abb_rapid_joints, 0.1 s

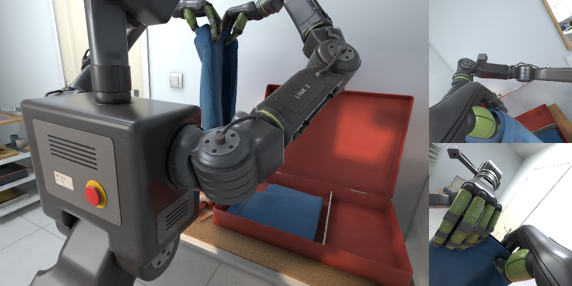R joints 118 22 -67 61 132 -77 -23, 473 4 545, -1 41 -91, 17 90 41, 0, tips 17 46 121, 22 62 126, 4 58 125, -12 54 122, -28 56 109. L joints 111 33 -54 90 127 -68 -4, 368 3 549, 0 -50 -86, -14 85 -50, 0, tips 14 -47 121, 21 -59 126, 4 -57 125, -13 -52 122, -27 -54 109. Torso joints 384. Base. Camera -284 -370 501, 84 44 -33, 48 -88 4
T_ROB_R: MoveAbsJ [117.6,22.1,-67.4,60.6,131.8,-76.9,-22.9], vmax, fine, tool0;
T_ROB_R: g_MoveTo 0.0;
T_ROB_R: Set_thumb [17.1,46.3,121.0];
T_ROB_R: Set_index [22.2,61.7,125.8];
T_ROB_R: Set_middle [3.5,58.3,124.6];
T_ROB_R: Set_ring [-12.4,54.5,121.6];
T_ROB_R: Set_little [-27.5,55.7,109.2];
T_ROB_L: MoveAbsJ [111.4,33.4,-54.4,90.3,126.7,-68.4,-4.2], vmax, fine, tool0;
T_ROB_L: g_MoveTo 0.0;
T_ROB_L: Set_thumb [14.0,-47.1,121.3];
T_ROB_L: Set_index [20.8,-58.9,125.9];
T_ROB_L: Set_middle [4.0,-57.2,125.0];
T_ROB_L: Set_ring [-12.7,-52.2,122.2];
T_ROB_L: Set_little [-27.3,-53.7,109.3];
Set_torso [384.4];
Set_base [0.0,0.0,0.0];

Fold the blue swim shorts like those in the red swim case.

T_ROB_R: MoveAbsJ [117.6,22.1,-67.4,60.5,131.8,-77.0,-22.9], vmax, fine, tool0;
T_ROB_R: Set_thumb [18.1,64.8,111.8];
T_ROB_R: Set_index [20.3,43.7,118.7];
T_ROB_R: Set_middle [4.1,51.8,121.6];
T_ROB_R: Set_ring [-12.3,54.7,121.2];
T_ROB_L: MoveAbsJ [111.5,33.5,-54.4,90.4,126.7,-68.3,-4.1], vmax, fine, tool0;
T_ROB_L: Set_thumb [18.0,-67.1,111.2];
T_ROB_L: Set_index [19.7,-41.0,118.7];
T_ROB_L: Set_middle [4.6,-49.4,121.5];
T_ROB_L: Set_ring [-12.6,-51.6,122.0];
T_ROB_L: Set_little [-27.1,-53.3,109.2];
Set_base [-0.1,0.1,0.0];
